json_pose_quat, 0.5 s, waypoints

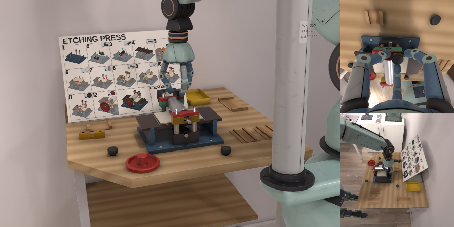R 500 211 127, 0 0 -100, -50 -87 0, 36, tips 0 -26 147, 23 13 147, -22 13 146. Base. Camera -558 561 482, 89 -27 -36, -30 -95 -2
{"arm": {"position": [0.500, 0.211, 0.127], "rotation": [0.001, 0.966, -0.258, -0.001], "gripper": 0.036, "thumb": [0.000, -0.026, 0.147], "index": [0.023, 0.013, 0.147], "middle": [-0.022, 0.013, 0.146]}, "base": [0.000, 0.000, 0.000]}

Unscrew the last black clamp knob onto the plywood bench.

{"arm": {"position": [0.500, 0.211, 0.125], "rotation": [0.000, 0.894, -0.449, -0.001], "gripper": 0.008, "thumb": [0.000, -0.011, 0.143], "index": [0.006, 0.004, 0.141], "middle": [-0.007, 0.004, 0.141]}}
